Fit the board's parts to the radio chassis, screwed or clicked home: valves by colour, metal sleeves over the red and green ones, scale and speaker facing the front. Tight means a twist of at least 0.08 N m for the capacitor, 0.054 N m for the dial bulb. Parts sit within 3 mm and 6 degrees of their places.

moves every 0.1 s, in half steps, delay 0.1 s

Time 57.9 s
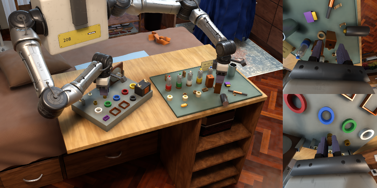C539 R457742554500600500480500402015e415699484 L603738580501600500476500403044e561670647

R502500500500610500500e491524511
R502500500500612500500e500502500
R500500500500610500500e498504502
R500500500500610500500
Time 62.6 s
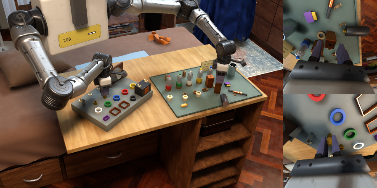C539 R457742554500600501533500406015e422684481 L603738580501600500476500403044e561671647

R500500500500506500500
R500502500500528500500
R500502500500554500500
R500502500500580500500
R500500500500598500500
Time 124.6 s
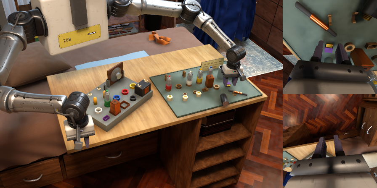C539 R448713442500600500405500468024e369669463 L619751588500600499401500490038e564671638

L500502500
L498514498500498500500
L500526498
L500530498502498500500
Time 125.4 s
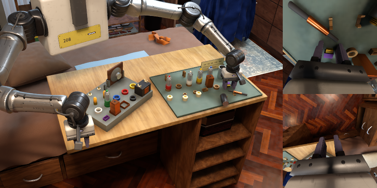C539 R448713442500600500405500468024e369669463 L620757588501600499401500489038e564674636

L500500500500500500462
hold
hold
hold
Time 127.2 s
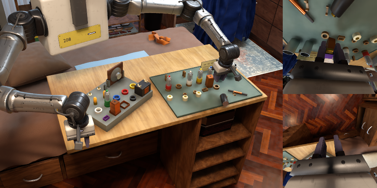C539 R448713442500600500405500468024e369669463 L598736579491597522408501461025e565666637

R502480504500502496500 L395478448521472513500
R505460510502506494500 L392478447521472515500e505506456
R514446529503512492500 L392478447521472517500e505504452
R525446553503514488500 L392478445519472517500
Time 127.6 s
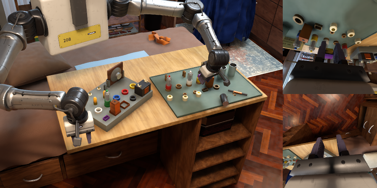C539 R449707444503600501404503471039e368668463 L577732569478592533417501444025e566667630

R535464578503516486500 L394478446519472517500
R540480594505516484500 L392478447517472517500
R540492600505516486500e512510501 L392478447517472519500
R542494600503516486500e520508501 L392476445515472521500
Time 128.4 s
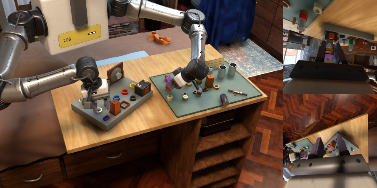C539 R465699481523597501403523493039e374670463 L533722547442572538445500416025e565673610

R542494600501514486500 L394476442511472523500e489518457
R542494600499516486500 L394476442509470523500e487522459
R542494600499516486500 L392476441507470524500e486524461
R542496598501514486500 L396476442505472524500e486522463
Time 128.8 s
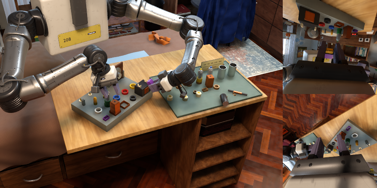C539 R474698501533594498406533503039e386673465 L511717535425559530463501407025e563677601

R540502592499514486500 L407480448505474522500
R535506584499514486500 L421486455505476520500
R528510566499510490500 L438490464503482516500
R519514545500506494500 L452496473501486512500
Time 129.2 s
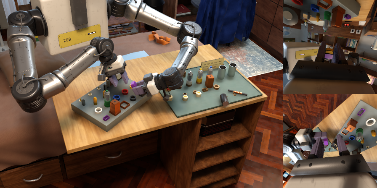C539 R482698519541591494410542512039e402676469 L493713526413546519479501402025e559682594

R509510521500504496500 L473498482
hold
hold
hold
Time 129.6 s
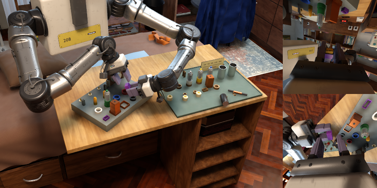C539 R483700523543590493411544514039e407679471 L488713523411543515483500401025e558684591

hold
hold
R508516498
R518532497
R520538499
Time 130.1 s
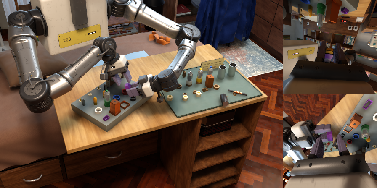C539 R484702523543590493411544514039e407679471 L488713523411543515483500401025e558684592

R514530499e504510506
R506518500
R502506498
hold
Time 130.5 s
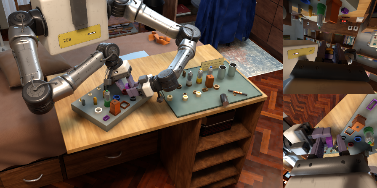C539 R487707523543590493411544514039e408682473 L488713523411543515483500401025e558684592

R500500500500500500460
R500500500
hold
hold
hold
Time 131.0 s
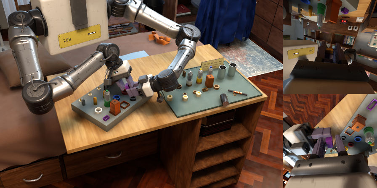C539 R487707523543590493411544514029e408682473 L488713523411543515483500401025e558684592

hold
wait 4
L500500500500500500514
hold
hold
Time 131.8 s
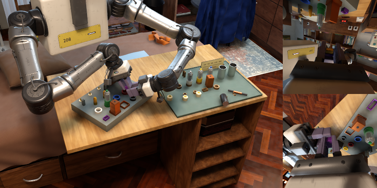C539 R487707523543590493411544514015e408682473 L488713523411543515483500401025e558684592

hold
hold
hold
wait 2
L522490497
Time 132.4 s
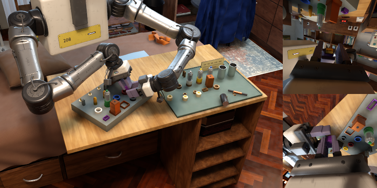C539 R487707523543590493411544514015e408682473 L488713523411543515483500401039e558684592

L546480497
L569482510500504494500
R500500500500502502500 L578492529497510488514
R490508497502506506500 L587506549495516484500e521466543
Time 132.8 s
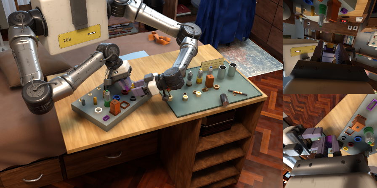C539 R487707523543590493411544514015e408682473 L496710523412544516482500402039e559682594

R480518493503512510500 L590516565495520480500e519470549
R465532488505520518500 L593520572495522478500e517472555
R457540487505526522500 L593522574495522478500
R451544483507530524500 L593522574493522478500
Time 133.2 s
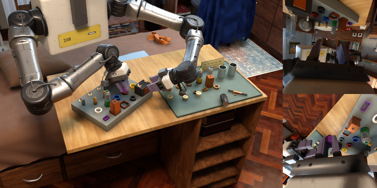C539 R483711521536593491410537522015e406683472 L514712535421556525470500405053e563676603

R451544483507530524500 L595520574493522478500
R451544485509530523500 L595520572491522479500
R453542487511528523500 L595520572491522479500
R455540487511528523500 L595520572489522479500
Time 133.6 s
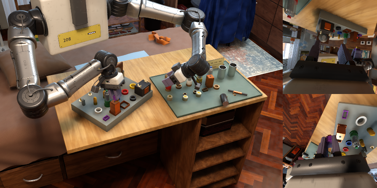C539 R473720518518598491412520543015e401689473 L534717550434568532456500410053e565672616

R459540489511528521500 L595520572489522479500
R465546490511524517500 L595520570487522479500e500478558
R469554492509518511500 L595520570487522481500e498476558
R480554495504508506500 L595520570487520481500
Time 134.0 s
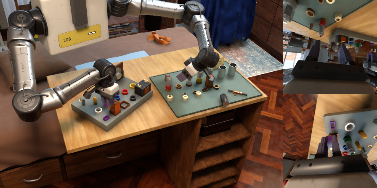C539 R465729516503600498420504560015e395694474 L553721564450580534443500418053e566668628

R490546497e484514503 L595520570487520481500
R498526498500500500500 L594520568485522483500
L594518568485522483500
R500500500 L594518568485522483500
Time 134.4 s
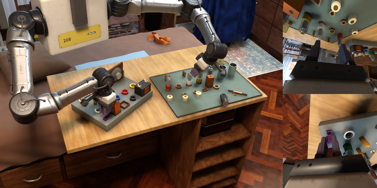C539 R462738515500600500423500563015e391698474 L573725578466588532431499427053e564665639

L594518568483522483500
L594518568481522485500
L592518566481520485500
L592518566481520485500
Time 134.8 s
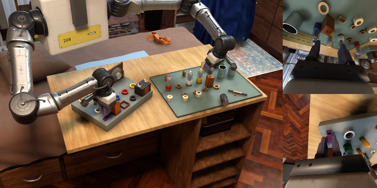C539 R462738515500600500423500564015e391698474 L593729592480595525421499439053e562662649

L594518566481522485500
L592518566481522487500
L590518565479520489500
L584518557479520489500
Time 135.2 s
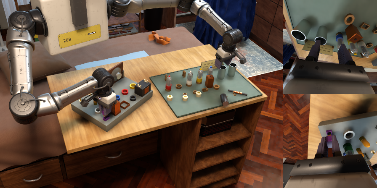C539 R462738515500600500423500563015e391698474 L612732606492599514413500452053e560661655

L571520548483518491500
L554522535488512493500
L540520524490508495500e505506486
L523512513
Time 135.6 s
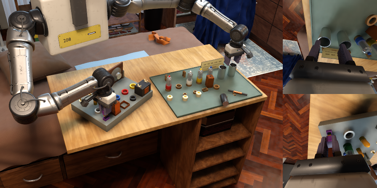C539 R462738515500600500423500563015e391698474 L627736617499600503407500463053e560663654

hold
hold
hold
hold
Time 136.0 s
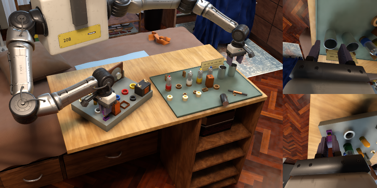C539 R462738515500600500423500563015e391698474 L630737619500600500407500464053e561663652

R500508498502500500500
R500518498504500498500
R500524498
R500524500
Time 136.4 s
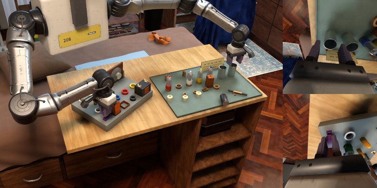C539 R462740515501600501423500563015e390698475 L630737619500600500407500464053e561663653

R500522502
R500528500
R500530500
R498536500
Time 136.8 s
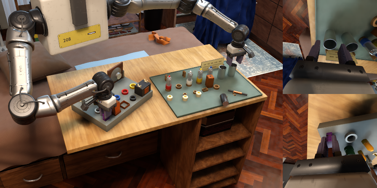C539 R462742515501600502423500563015e390700475 L630738618500600500407500464053e561663652

hold
R498528500
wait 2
R500516500
R500506500500502500511
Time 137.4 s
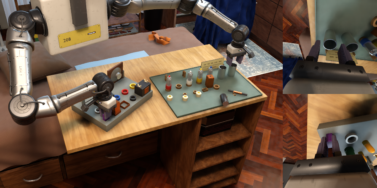C539 R462743515501600501423500563015e389700476 L630738618500600500407500464053e561663652

R500504500
hold
R500504500500500500500
hold
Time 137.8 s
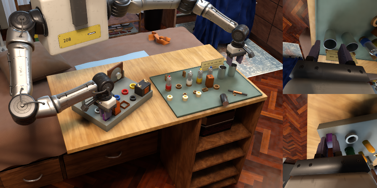C539 R462743515501600501423500564021e389701476 L630738618500600500407500464053e561663653

hold
hold
hold
L500520498
L498538498
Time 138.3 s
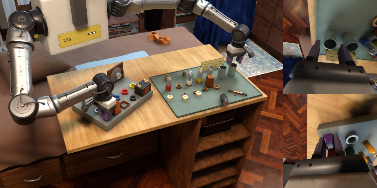C539 R462744515501600501423500564026e389701476 L630738619500600500407500464053e561663653

L498544498
L500532500
L500518500500502500500
L500506500
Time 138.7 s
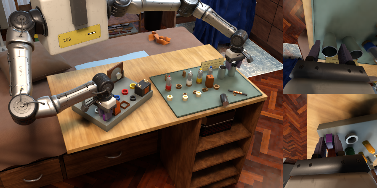C539 R462744515501600501423500564026e389701476 L629745618500600500407500464053e561666650

hold
L500500500500500500460
L500500500500500500460
L500500500500500500460
L500500500500500500460
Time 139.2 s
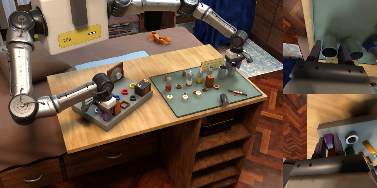C539 R462744515501600501423500564026e389701476 L629746618500600500406500465045e561666650

L500500500500500500460
hold
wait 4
R500480500500498500500 L500476500
R498458500500494500500 L500448500
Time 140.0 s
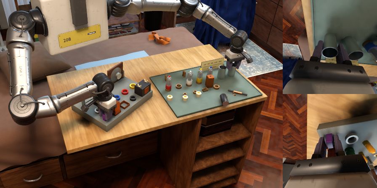C539 R462744515501600501423500564026e389701476 L629745618500600500406500465040e561666650

R498444494500482500500 L496418494500502500500
R495442488500470500500e503456478 L487404485
R487442479500462500500 L468406464500504500500
R482448471500460500500 L448424445500506500500
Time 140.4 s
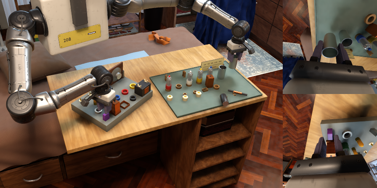C539 R461732514501600501414500551026e390695473 L628728616500600500406500466040e560661655

R480464471500460502500 L431454428500506502500
R482476473500462502500 L423476421498504502500
R480482469500462500500 L419488415498504502500
R478480461500462500500 L419492417500504500500
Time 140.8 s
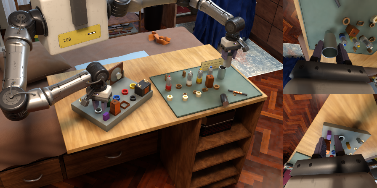C539 R457725508500600502403500525026e386687469 L614719602500600500405500469040e558657660

R471480456500460500500 L419496415500504502500
R471480454500460500500 L419496415500504502500
R471480452498462500500 L419494415500504502500
R471480452498462500500 L419492417500504500500e516506465
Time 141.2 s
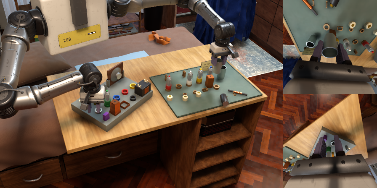C539 R451721499500600501400500497026e377682466 L597718585500600500404500472040e559658657

R471478452500462500500 L417492419498504500500e516502461
R469478452500462500500 L415492423498506500500e515504457
R469480452500462500500 L411494429e513514457
R469480452500460500500 L406492432500504502500e515514449
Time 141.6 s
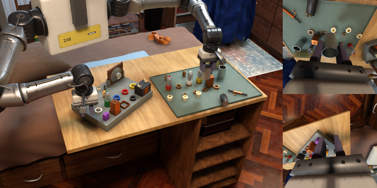C539 R445717489500600501404500470026e368676465 L579716568500600500403500475040e562659649

R471480452500460500500e460470498 L402492438500504502500
R473480454498460500500 L400492442500506500500
R475482459498462500500 L399492448
R478490465500462500500 L395494452500504500500
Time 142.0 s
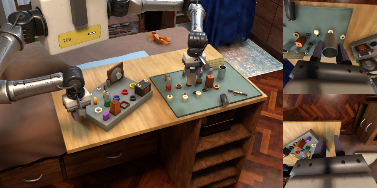C539 R439712479500600500417500445026e360670465 L559715556500600500402500478040e565661639

R473496460500462500500 L393492461500504502500
R469502450500464500500 L392492465500506502500
R471506456500472500500 L388492471
R482508471500480500500 L386492475500504500500
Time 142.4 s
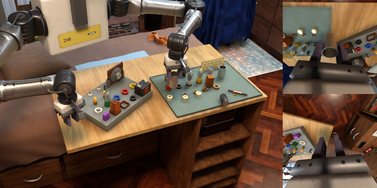C539 R433712470500600500434500425026e353668466 L537713548500600500402500481040e566665626

R493506486 L387492483500504500500
R498502496498496500500 L387492487500504500500
R500500500 L385492491500504502500
L385492491500504502500e482512403
